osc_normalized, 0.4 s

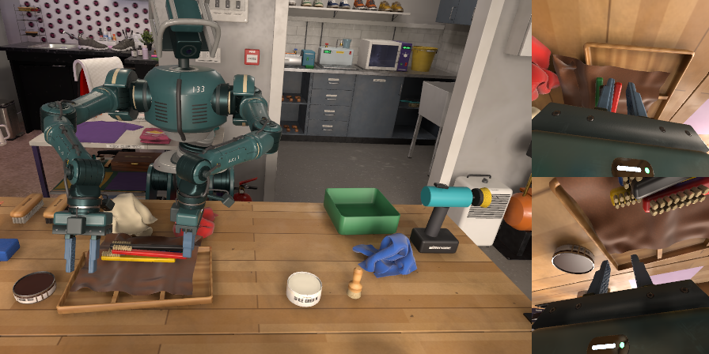R 692 -127 58, 44 -1 -90, 1 100 0, 38. L 618 97 59, 7 -8 -99, 100 -3 7, 22. Base. Camera 1351 229 604, -90 5 -43, 3 100 6

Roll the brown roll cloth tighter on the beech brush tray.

[0.000, 0.000, 0.000, 0.000, 0.000, 0.000, 0.32, 0.025, 0.025, 0.065, -0.018, 0.009, 0.062, 0.54, 0.000, 0.000, 0.000]
